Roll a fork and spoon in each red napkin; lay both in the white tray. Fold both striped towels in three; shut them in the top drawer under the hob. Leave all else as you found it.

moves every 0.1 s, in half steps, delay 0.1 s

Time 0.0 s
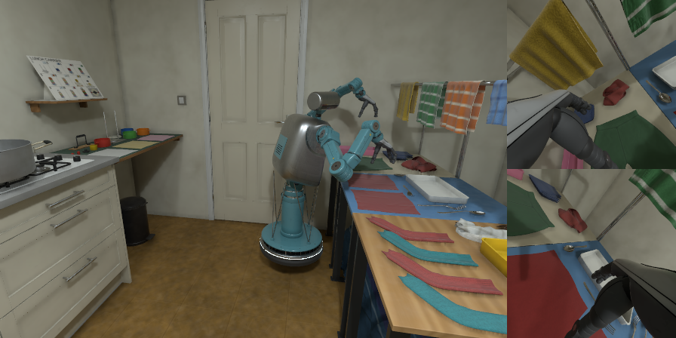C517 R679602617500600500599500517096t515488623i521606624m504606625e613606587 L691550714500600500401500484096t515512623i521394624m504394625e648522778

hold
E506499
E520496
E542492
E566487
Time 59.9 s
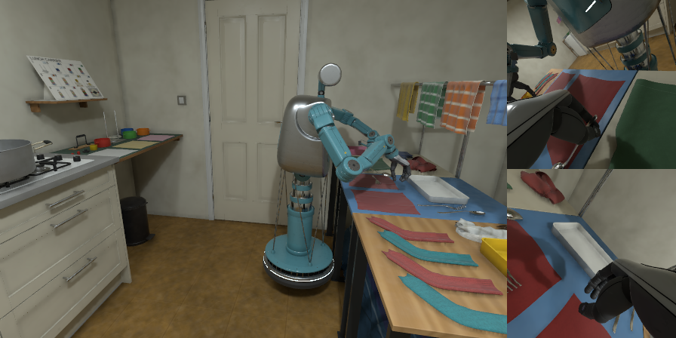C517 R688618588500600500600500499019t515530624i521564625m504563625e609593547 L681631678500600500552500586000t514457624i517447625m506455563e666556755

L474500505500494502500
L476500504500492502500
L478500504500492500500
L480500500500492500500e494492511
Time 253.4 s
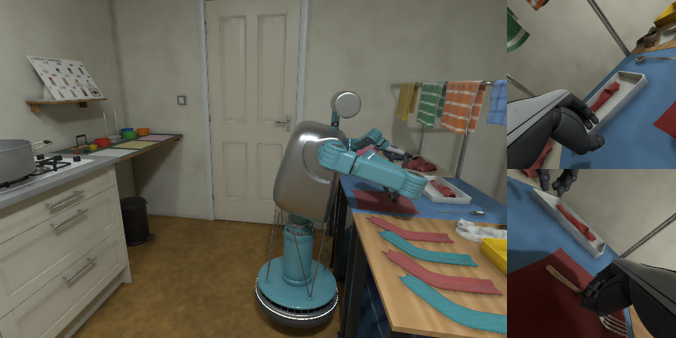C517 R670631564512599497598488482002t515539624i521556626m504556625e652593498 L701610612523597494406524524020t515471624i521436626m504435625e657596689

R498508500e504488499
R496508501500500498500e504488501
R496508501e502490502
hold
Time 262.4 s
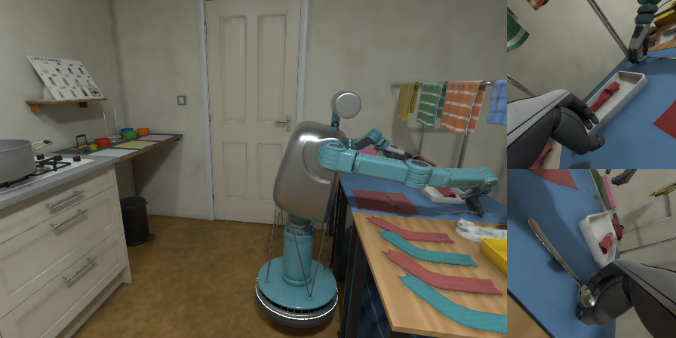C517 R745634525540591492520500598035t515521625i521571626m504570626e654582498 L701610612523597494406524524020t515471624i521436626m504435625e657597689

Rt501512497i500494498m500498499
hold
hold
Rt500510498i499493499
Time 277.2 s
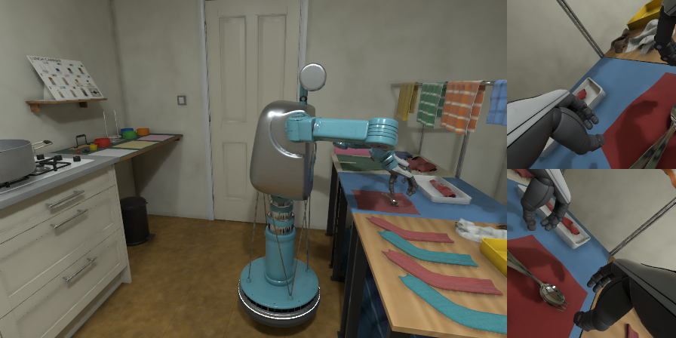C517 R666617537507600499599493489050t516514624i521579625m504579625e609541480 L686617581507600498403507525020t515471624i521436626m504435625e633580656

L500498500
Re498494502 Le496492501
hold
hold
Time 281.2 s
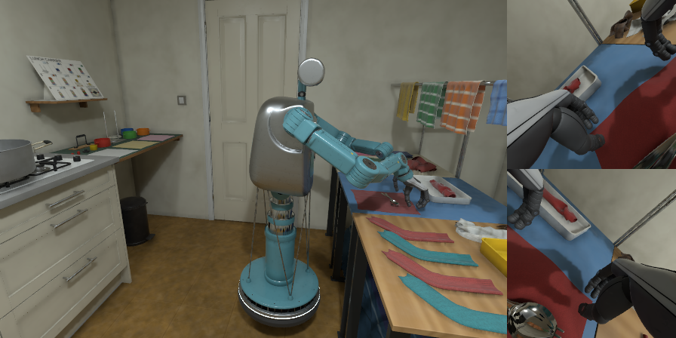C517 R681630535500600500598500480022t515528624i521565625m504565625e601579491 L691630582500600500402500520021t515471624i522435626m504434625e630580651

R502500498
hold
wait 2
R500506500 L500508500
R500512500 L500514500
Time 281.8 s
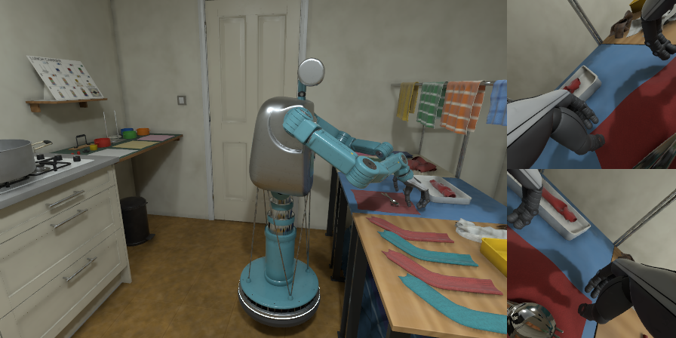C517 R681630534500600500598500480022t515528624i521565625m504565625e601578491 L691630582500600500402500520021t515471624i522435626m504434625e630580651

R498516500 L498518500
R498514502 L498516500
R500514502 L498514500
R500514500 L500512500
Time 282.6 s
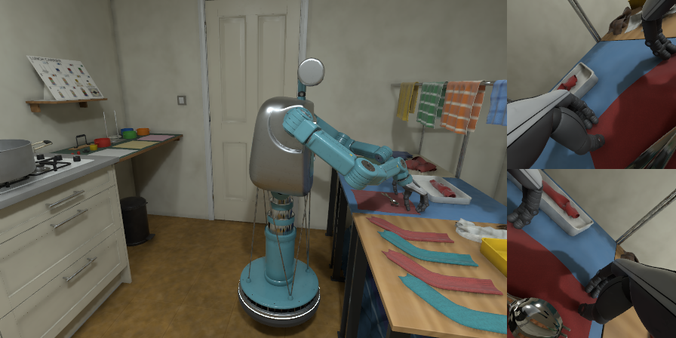C517 R681635534500600500598500480022t515528624i521565625m504565625e600580492 L691635582501600500402501520021t515471624i521436625m504435625e629582651

L500506500
Li499499500
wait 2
R498504500t500505500i500496500m500495500 L496506501t500496500i500504500m500505500
R496504501 L494506501
R494504501i500496500 L494506503
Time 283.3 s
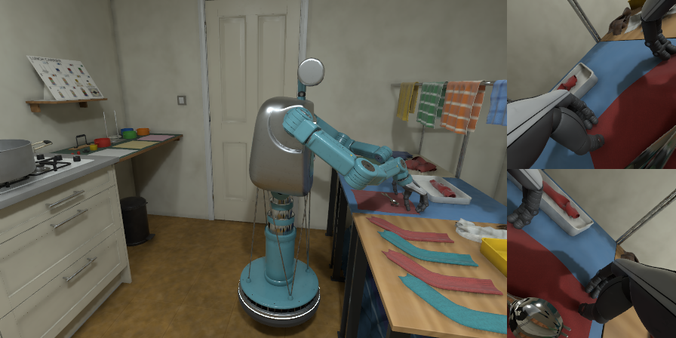C517 R681635535500600500598500480019t515530624i521564625m504563625e600581492 L691635582501600500402501520018t514470624i521437625m504437625e629582651

R496504501t500505500i500495500m500495500 L494506503t501496500i500505500m500505500
R496504501t500504500m500495500 L494506503m500505500
R494504499t500504500i500495500m500495500 L492506503t500497500i500504500
R494504499t501505500i500495500m500495500e499496492 L492506503t500496500i500505500m500505500
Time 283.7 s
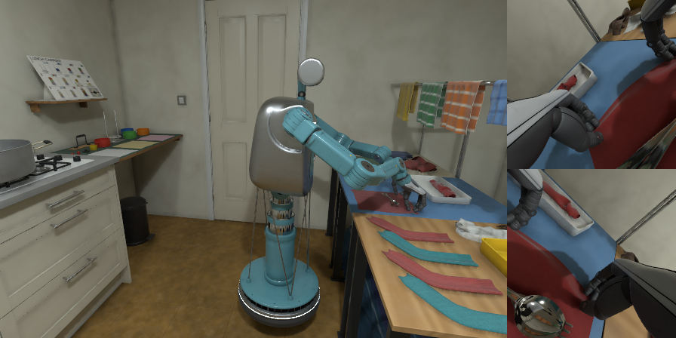C517 R680635535500600500598500480009t514535624i521559625m504557625e600581492 L690635582501600500402501520009t515466624i521442625m504443625e629582651

R494504499t500505500i500495500m500495500 L492506501m500505500
Rt500505500i500494500m500495500 Lt500497500i500505500m500505500
Rt500505500i500494500m500495500 Lt500496500i500505500m500505500
Rt500506500i500494499m500495500 Li500505500m500505500
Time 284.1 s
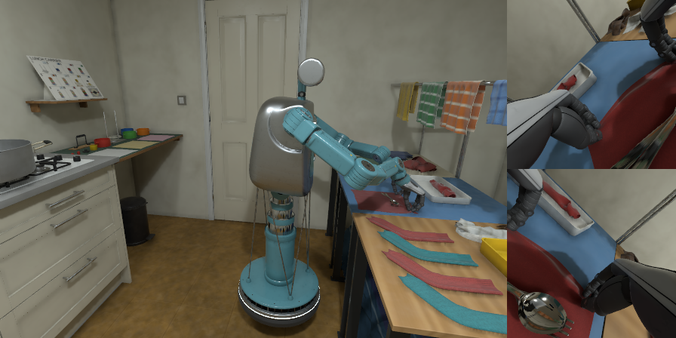C517 R679635535500600500598499480000t515539625i521554626m504552625e600580491 L689634582501600499402501520000t515462624i521447626m504448625e628583652

Rt500506500i500493498m500496500 Lt500495500i500506499m500505500
Rt500506499 Lt500494500i500501500
Rt501506498i499496499m500498499 Lt500497499i500503499m500501499
Rt502513495i498491497m501496498 Lt501490497i499509497m500504498
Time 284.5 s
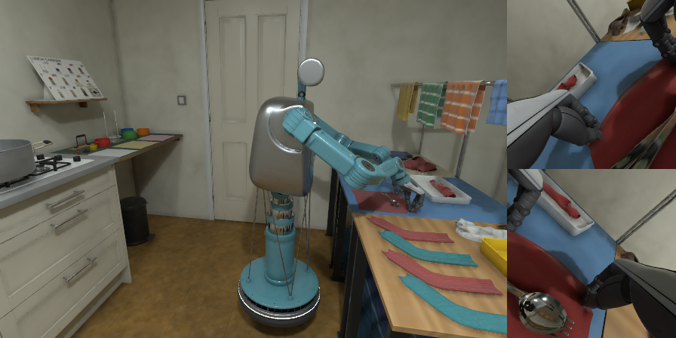C517 R679635535500600500598500480000t514542626i522550626m504548626e600580491 L689634582501600499402501520000t515462625i521448626m504452626e629583652

Rt502519492i498487495m501494497 Lt502483494i499514495m500506497
Rt503520491i498486494m501493496 Lt502479492i498516493m501508496
Rt503519492
hold
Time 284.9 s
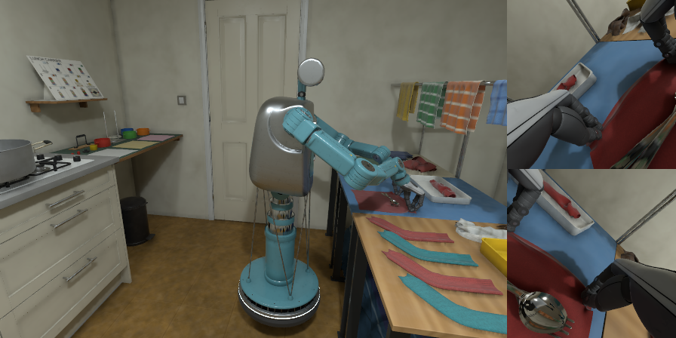C517 R679635535500600500598500480000t514544624i522549625m505547625e600580491 L688634582501600499402501520000t514461625i523452625m504453625e629583652

Lt503479492i495509496
hold
R500502500 L498506502
R498496500 L499500504i498511495
R496490499 L495494505
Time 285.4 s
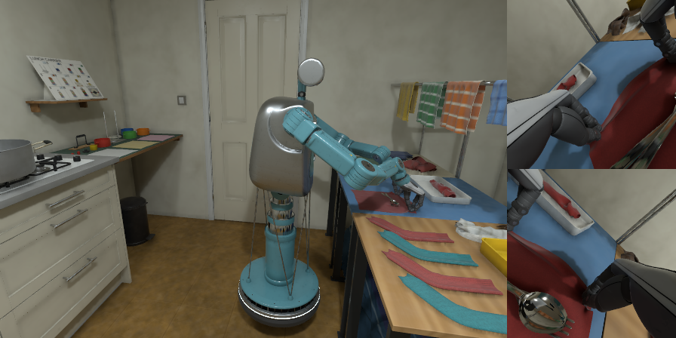C517 R679635535500600500598500480000t514544624i520550625m505547625e600580491 L688634582501600500402501520000t512461625i520454624m506452626e629583652

R494482499 L493484505
R492478501 L489476504e506488511
R490478500 L489476504
R490478500 L486478503
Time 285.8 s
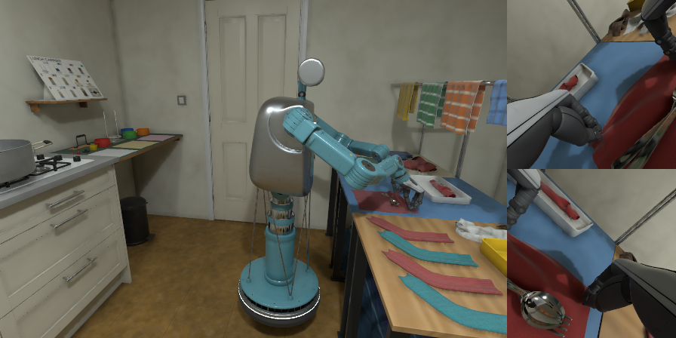C517 R677632535500600500598500480000t514544624i520550625m505547625e599580489 L687631583500600500402500520000t512461625i520454624m506452626e629582654

R488478502t501501500i501500500m499503500 L484478503m499508496
R486480503 L482478503
R484482503i501499499 L480480504
R484484503i500498499 L482484503
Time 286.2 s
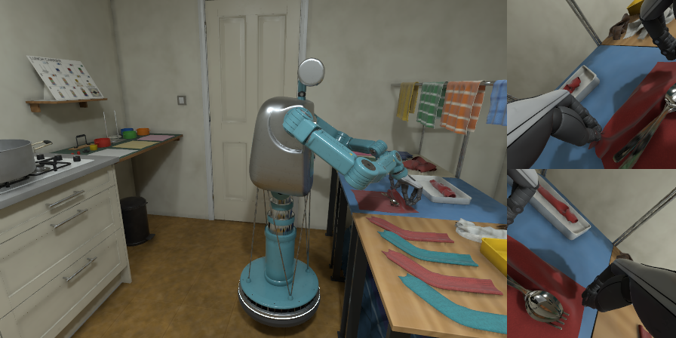C517 R675627535500600500598500480000t514543625i521552626m504549625e599579487 L684627584500600500402500520000t511462625i520455624m504452626e629581656

R488488502t501501499m500501500 L484490503
R492492501t501502499 L490494502
Ri500497499
Rt501503499m500499500 L498498500
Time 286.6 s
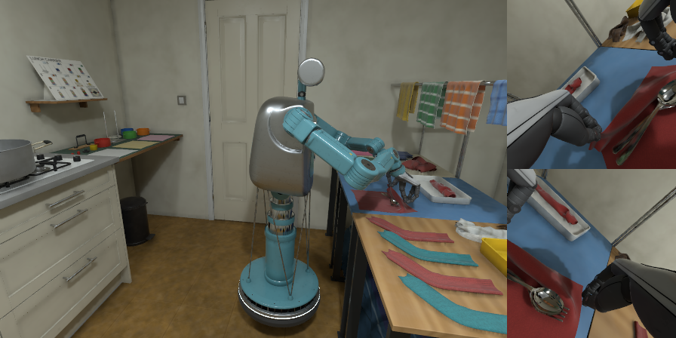C517 R672624536500600500598500480000t514543624i522552626m504550625e598578486 L680624585500600500402500520000t511461625i520456623m503452626e629581658

hold
L500500500
Rt500502499
hold
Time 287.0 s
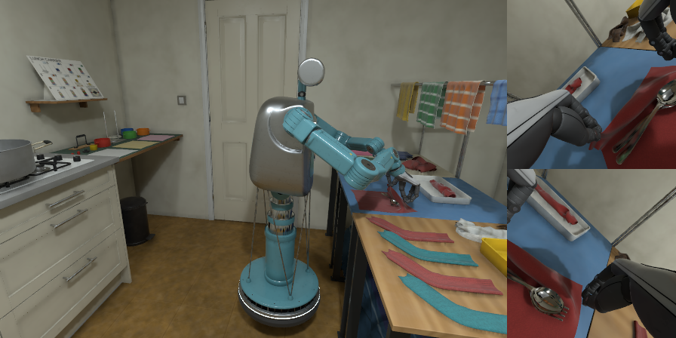C517 R672624536500600500598500480000t515544624i522552626m504549625e598578486 L680624585500600500402500520000t511461625i520456623m503452626e629581658

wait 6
Rt500502499
hold
hold
hold
R504502501i500498499m500501500 L506504499
R508504501t500496500i500504501m500506501 L511510496
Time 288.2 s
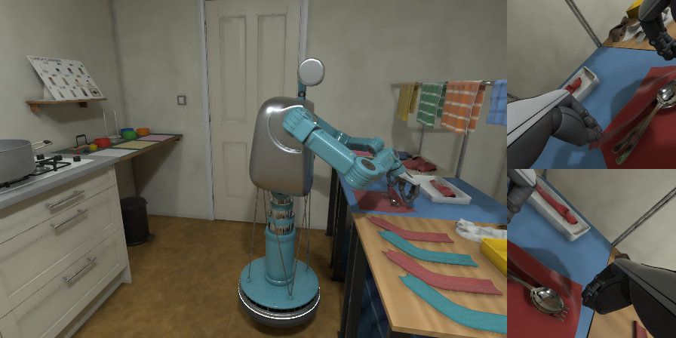C517 R672624536500600500598500480000t514543624i522552626m504549625e598578486 L680624585500600500402500520000t511461625i520456623m503452626e629581658

R514508499t500487500i501513501m500513501 L517514495
R516510499t500481500i501517501m500516501 L521518494
R518512501i500515499m500514499 L523520494
R518512501t500491500i499508499m500509499 L523522494
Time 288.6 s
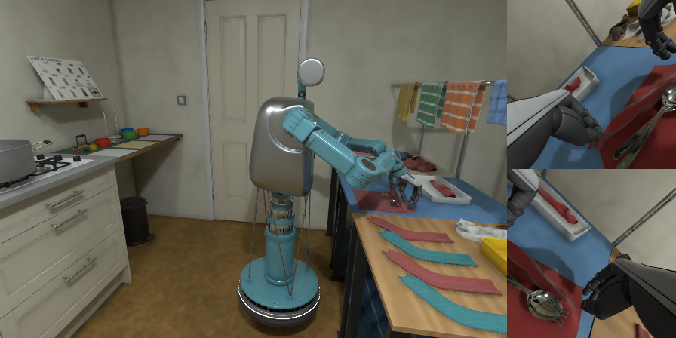C517 R675626536500600500598500480013t514533624i523561627m504560626e599578488 L684627584500600500402500520000t511461625i520456623m503452626e629581656

R520510500 L523524494
R518510499 L522524496
R514508499 L515520495
R510506500 L510514498
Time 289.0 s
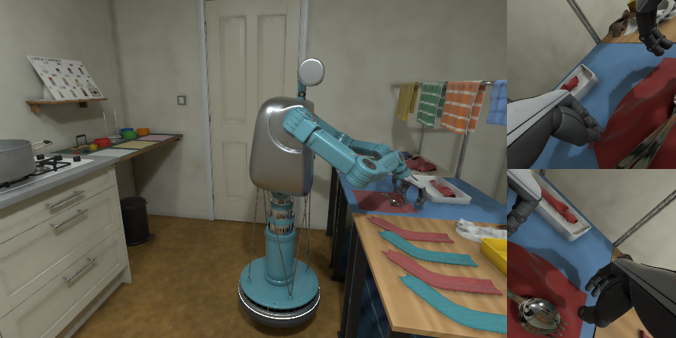C517 R679628536500600500598500480030t514524624i522569626m504569625e601578490 L688632582500600500402500520000t511461625i520456623m503452626e629582652

R506504501t501501501i499499500 L506508499
hold
hold
hold
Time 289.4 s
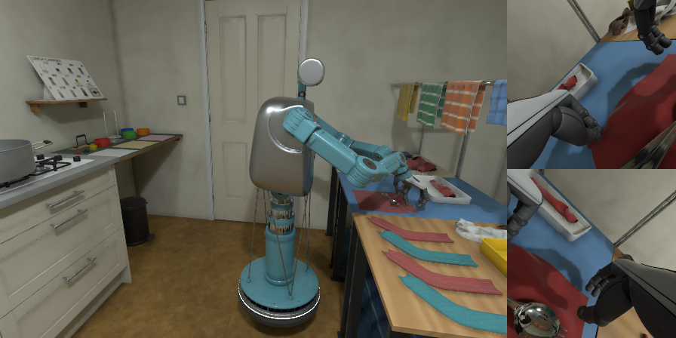C517 R680629536500600500598500480029t515525624i521569626m504569625e601579491 L690634582500600500402500520000t511461625i520456623m503452626e629582651

hold
R498506500t500502500i500498500
R498512500t500506499i500496499m500499500
R498514498t500502500i500499500
R496512501m500498501
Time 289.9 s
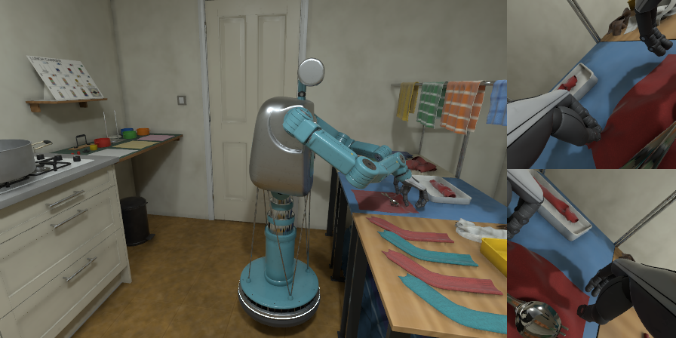C517 R680630536500600500598500480026t515527625i521567625m504569625e601579491 L690634582500600500402500520000t511461625i520456623m503452626e629582651

R498508500t500498500i500501500
Rm500499500
hold
hold
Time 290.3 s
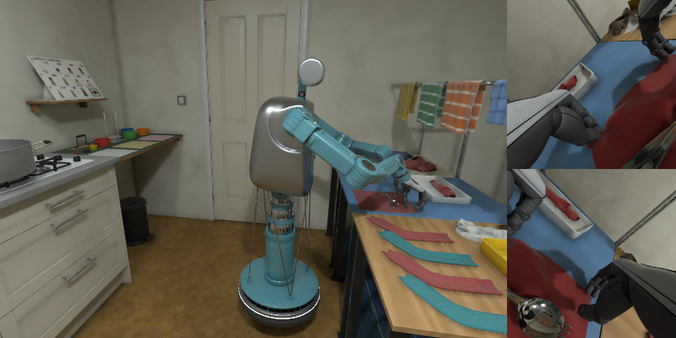C517 R680632536500600500598500480025t515527624i521567625m504567625e600580492 L690634582500600500402500520000t511461625i520456623m503452626e629582651

hold
R500504500
R500510500
R500514500
R500514500
R498512500
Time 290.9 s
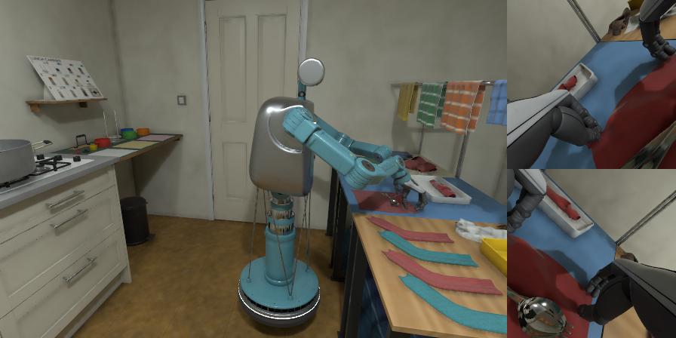C517 R680633536500600500598500480025t515527624i521567625m504567625e600581492 L690634582500600500402500520000t511461625i520456623m503452626e629582651

R498508500
R500506500
hold
hold
Rt500502500i500498500m500498500
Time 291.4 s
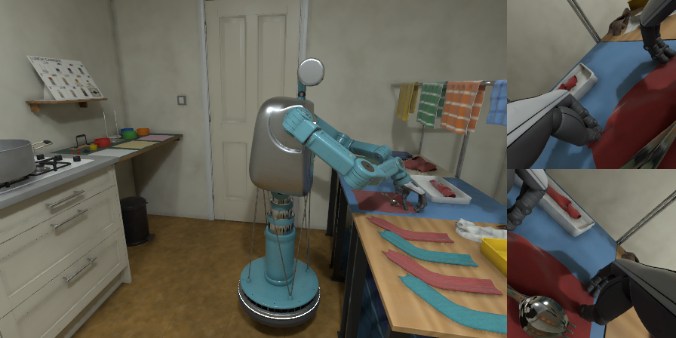C517 R680635536500600500598500480025t515527624i521567625m504567625e600581492 L690634582500600500402500520000t511461625i520456623m503452626e629582651

Rt500504500i500496500m500496500
Rm500496500
Rt500504500i500496500m500496500
Rt500504500i500496500m500496500
Rt500504500i500496500m500496500
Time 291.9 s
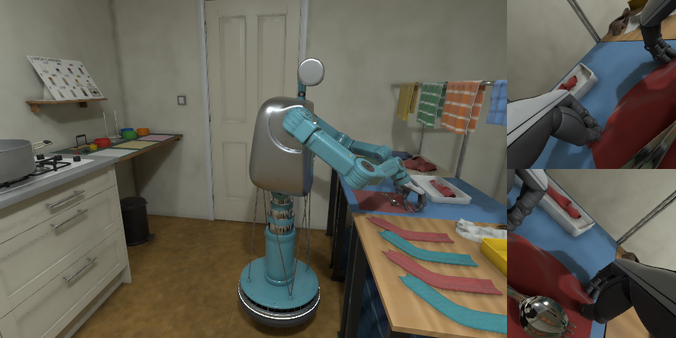C517 R680635536500600500598500480019t515529624i521563625m504563625e600581492 L690634582500600500402500520000t511461625i520456623m503452626e629582651

Rt501504500i500496500m500496500
Rt501505500i500496500m500495500
Rt501505500i500496500m500495500
Rt500505500i500495500m500495500
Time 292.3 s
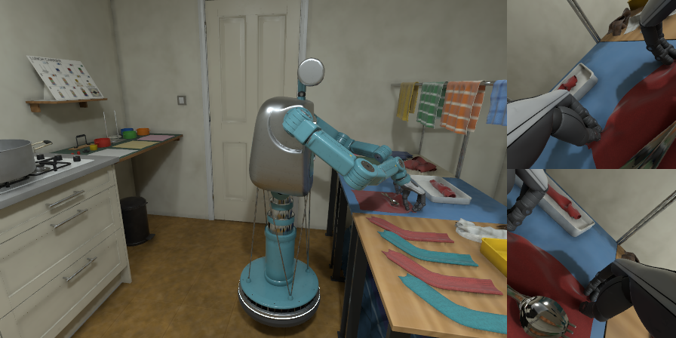C517 R680635536500600500598500480011t515532624i521558625m504558625e600581492 L690634582500600500402500520000t511461625i520456623m503452626e629582651

Rt500505500i500495500m500495500
Rt500506500i500495500m500495500
Rt500506500i500495500m500495500
Rt500507499i500495499m500495500
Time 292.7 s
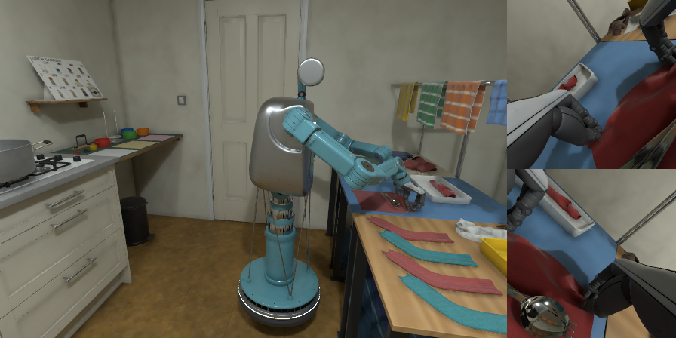C517 R680635536500600500598500480001t515537625i521553626m504552625e600581492 L690634582500600500402500520000t511461625i520456623m503452626e629582651

Rt500508499i500495499
Rt501508498m500498499
Rt501515495i499491497m501496498
Rt502522491i498486494m501494496
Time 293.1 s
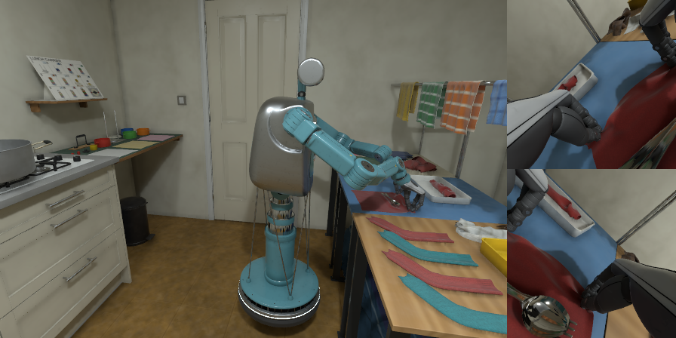C517 R680635536500600500598500480000t515539626i521551626m504549626e600581492 L690634582500600500402500520000t511461625i520456623m503452626e629582651

Rt502522491i498486494m501493496
hold
hold
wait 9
R497502496e501494494 L498496500
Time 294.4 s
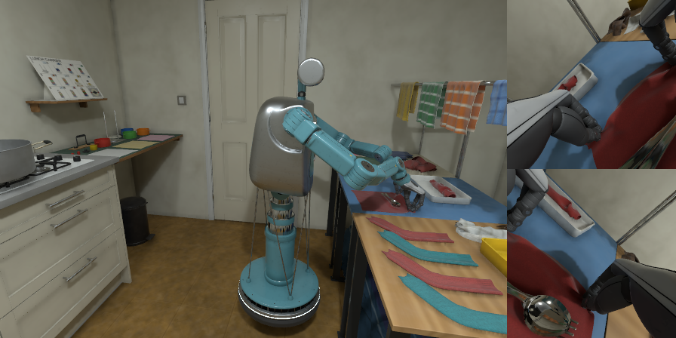C517 R680635536500600500598500480000t514540625i518550625m504548625e600581492 L690634582500600500402500520000t511461625i520456623m503452626e629582651

R496496499 L494492499
R492488499 L488486500
R490478502 L484482503
R490476502 L482480503
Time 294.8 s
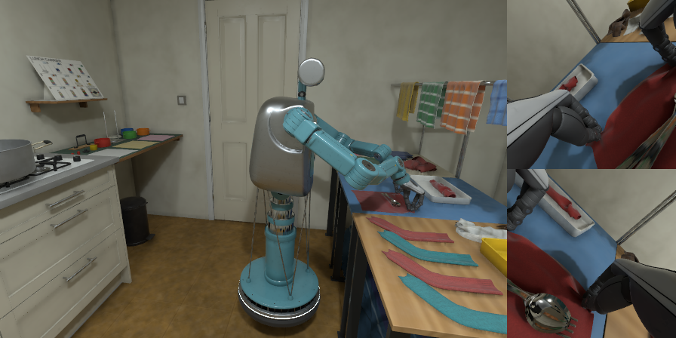C517 R679634536500600500598500480000t514540625i518550625m504548625e600580491 L689632582500600500402500520000t511461625i520456623m503452626e629582652

R490476502 L482482503
R488478502 L482482501
R484478503 L482482501e504492511
R484480503 L482482503
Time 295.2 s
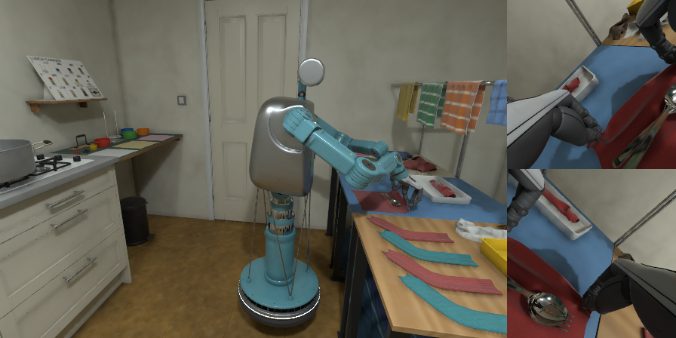C517 R676629536500600500598500480000t514540625i518550625m504548625e600579489 L685628582500600500402501520000t511461625i520456623m503452626e629582654

R485482505 L482484503
R487486504 L486486501
R489492504 L490490502
R494496501 L494494501
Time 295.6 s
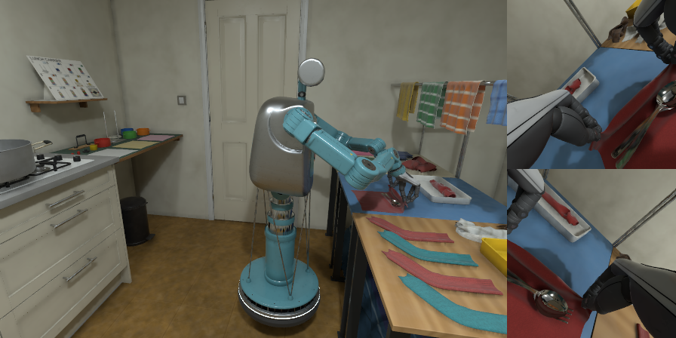C517 R673625537500600500598500480000t514540625i518550625m504548625e599578488 L681624583500600500402500520000t511461625i520456623m503452626e629580656

L498498500
hold
hold
hold
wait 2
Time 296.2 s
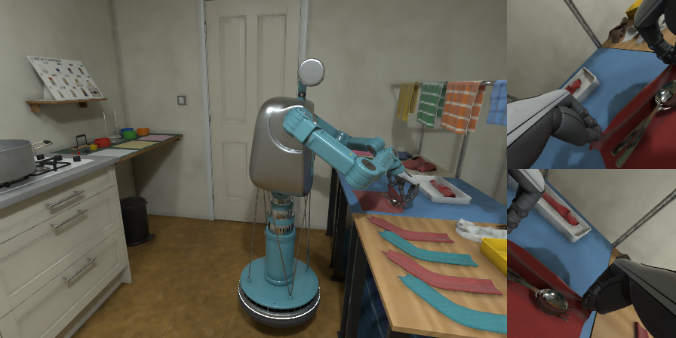C517 R672624537500600500598500480000t514540625i518550625m504548625e599578487 L680624583500600500402500520000t511461625i520456623m503452626e629580657

R496500501 L496498501
R494498501 L492498501
R490496500 L489496504
R486494501 L485496505
R482496501 L480496504
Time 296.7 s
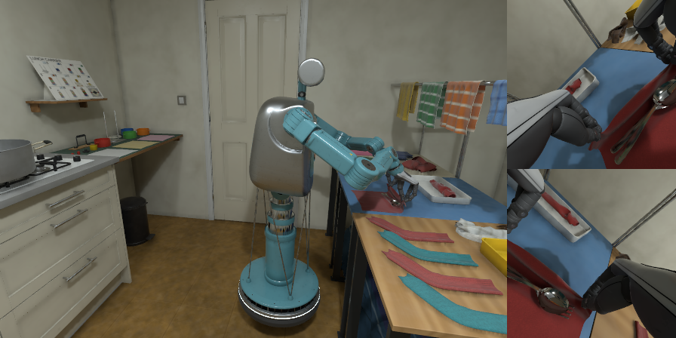C517 R671624538500600500598500480000t514540625i518550625m504548625e599579487 L679623584500600500402500520000t511461625i520456623m503452626e629581658

R480498502 L476498504
R480498502 L476502504
R480502502 L478506504
R482506499 L478508504
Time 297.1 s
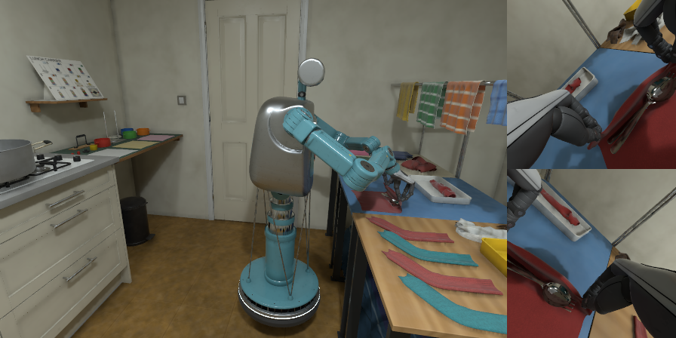C517 R667623538500600500598500480000t514540625i518550625m504548625e597579485 L674623584500600500402500520000t511461625i520456623m503452626e628582660

R482508501 L478510504
R482508501e493500493 L480514504
R482510503e493500493 L482516503
R484512503 L484516503
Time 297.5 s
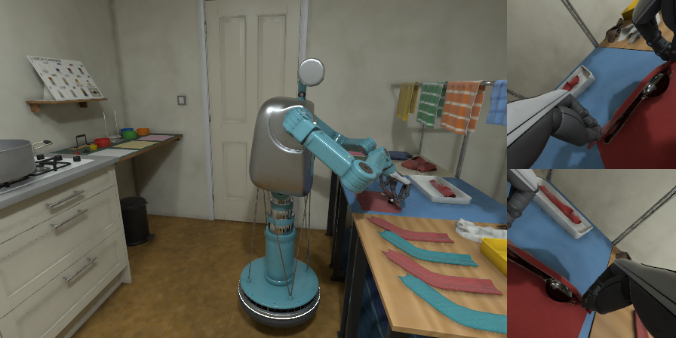C517 R663625538500600500598500480000t514540625i518550625m504548625e595580484 L670625585500600500402500520000t511461625i520456623m503452626e626583661

R486514503 L484518503
R488514502 L488518502
R490514502 L492516501
R494512501 L494514501
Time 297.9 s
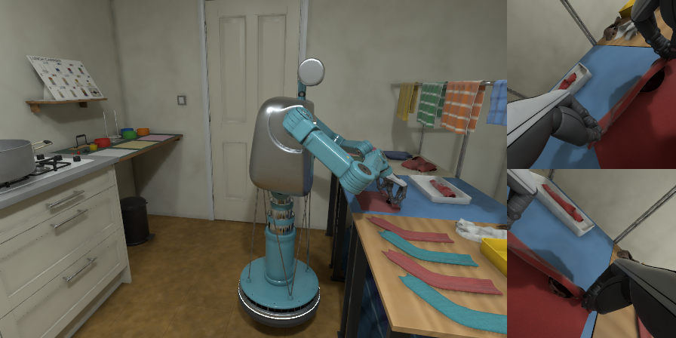C517 R660627539500600500598500480000t514540625i518550625m504548625e593581483 L667628586500600500402500520000t511461625i520456623m503452626e624585662

R496508501 L496510501
L498506500
hold
hold
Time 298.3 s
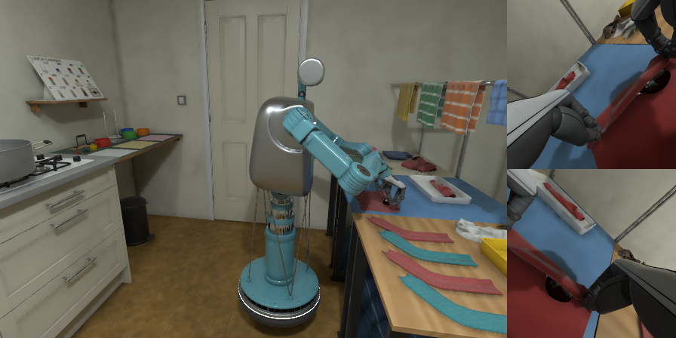C517 R659629539500600500598500480000t514540625i518550625m504548625e593582483 L666631586500600500402500520000t511461625i520456623m503452626e623586662

hold
hold
hold
R496500501 L496498501
R492498501 L492496501
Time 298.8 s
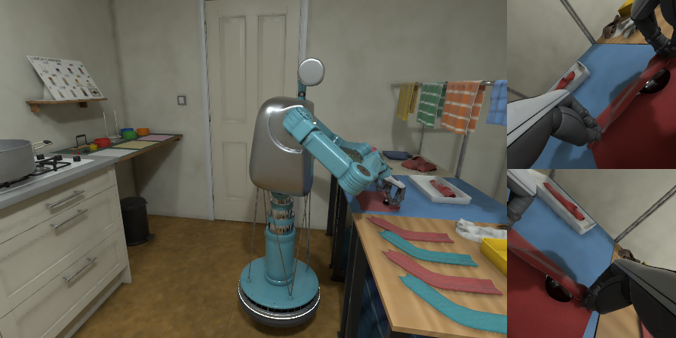C517 R659629539500600500598500480000t514540625i518550625m504548625e593582483 L666631586500600500402500520000t511461625i520456623m503452626e623586663

R486496503 L488496502
R482496503 L484496503
R480500504 L482498503
R480502504 L482500503e501498506
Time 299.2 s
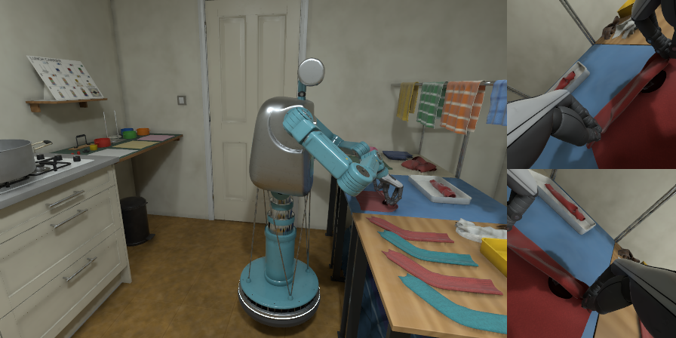C517 R656628539500600500598500480000t514540625i518550625m504548625e592582483 L663630587500600500402500520000t511461625i520456623m503452626e623586663

R482506503 L484504503
R484510503 L486508503
R488510502 L488510502
R492508499 L492508501
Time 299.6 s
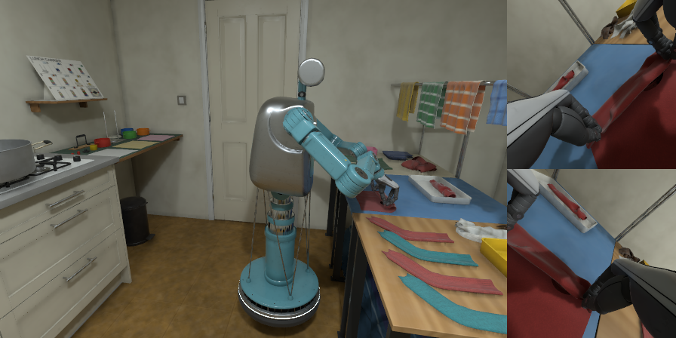C517 R652630540500600500598500480000t514540625i518550625m504548625e590584482 L660631587500600500402500520000t511461625i520456623m503452626e622587665

hold
hold
hold
hold
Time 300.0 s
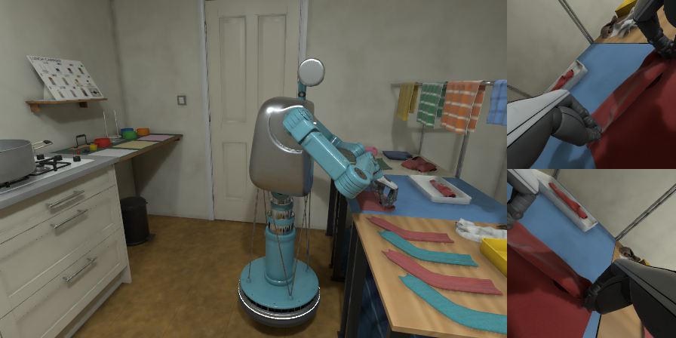C517 R652631540500600500598500480000t514540625i518550625m504548625e589584482 L659632587500600500402500520000t511461625i520456623m503452626e622587665

hold
R496504503 L498504500
R491510504 L494506501
R486512503 L494508501
R488510500 L494506501
R492506501
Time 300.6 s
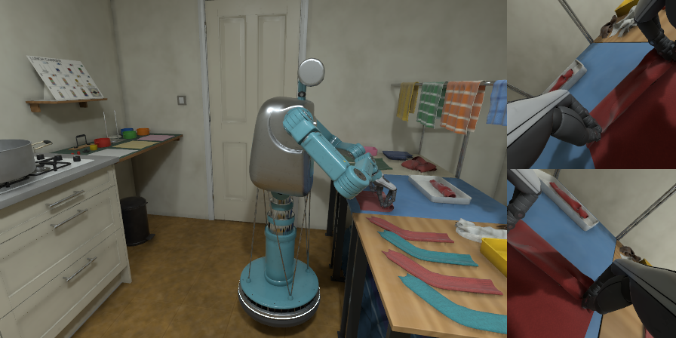C517 R650632541500600500598500480000t514540625i518550625m504548625e588585482 L659633587500600500402500520000t511461625i520456623m503452626e621588665

L498502500
hold
hold
hold
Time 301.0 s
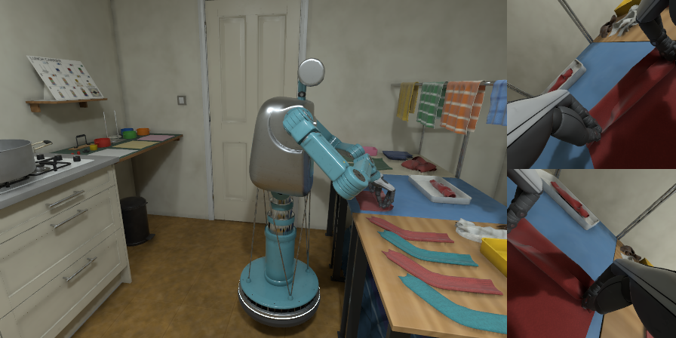C517 R649633541500600500598500480000t514540625i518550625m504548625e588586482 L658633587500600500402500520000t511461625i520456623m503452626e621588665

R498500500t503519493i502488495m500496497 L498500500t505481493i500506497m501506497
R496500501t502506497i503499499m500505499 L496498501t505494497i501492502m501495499
R494500501t501491499i502513500m500512499 L494498503t504508499i501482502m501489498
R496498501t500486500i502517501m500517501 L494498503t504513500i500478503m500484500
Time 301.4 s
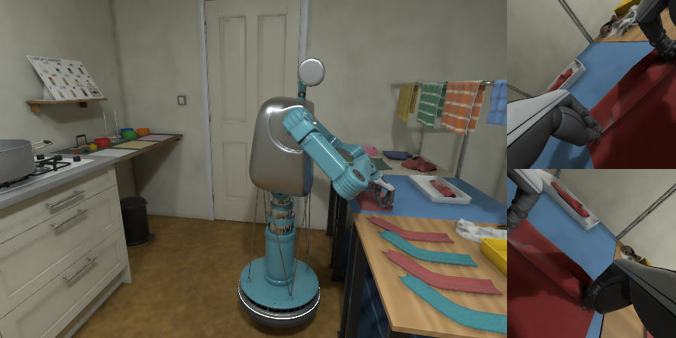C517 R649633541500600500598500480000t515540625i520551626m504550625e588586482 L658633587500600500402500520000t512461625i521455624m503451626e621588665

R496498501t501484500i501519500m500516501 L494498501t503515501i500481501m501485500
R496498501t500490500i501510500 Lt500509501i500490500
Rt500497500i500502499m500504500 Lt500503500
R498500500 L498500500
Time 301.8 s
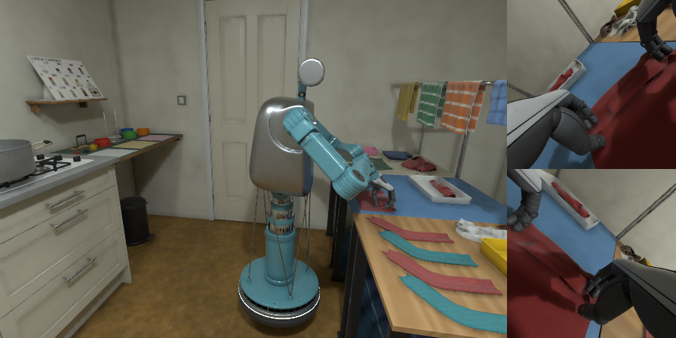C517 R648632541500600500598500480027t515526624i521569626m504567625e587586482 L657633588500600500402500520025t515474625i521433626m504434625e620588666

hold
hold
hold
R496490501 L496492501
